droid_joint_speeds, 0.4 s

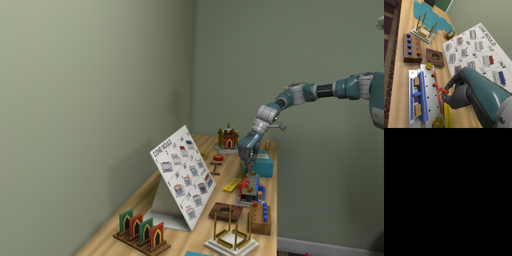R joints 74 43 -90 97 -119 46 -153, 585 -62 136, 0 0 -100, 81 59 0, 2, tips 15 34 124, 16 58 126, 6 44 66, -10 42 58, -22 41 53. Torso joints 761. Base. Camera 877 1297 617, -4 -97 -24, -100 3 3

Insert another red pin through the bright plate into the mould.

[-0.02, 0.00, -0.01, -0.01, -0.02, -0.02, 0.01, 1.00, 0.000, 0.000, 0.000, 0.000, 0.000, 0.000, 0.000, 0.003, -0.002, 0.000, 0.000, 0.000, -0.001, 0.000, -0.003, 0.000, 0.000, 0.000, 0.000]
